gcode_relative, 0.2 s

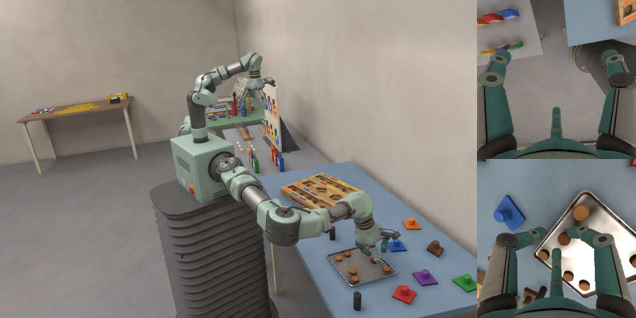R 363 -606 854, 35 -6 -94, -92 16 -35, 39, tips 0 -27 146, 24 14 147, -24 14 147. L 502 316 1216, 0 0 -100, 0 -100 0, 142, tips 0 82 147, 71 -41 147, -71 -41 147. Base. Camera -462 -1268 1648, 42 83 -37, 86 -49 -11

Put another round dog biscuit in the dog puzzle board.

T1 G91 G1 X0.0 Y0.1 Z-5.6 A0.0 B0.0 C0.0 S39.9
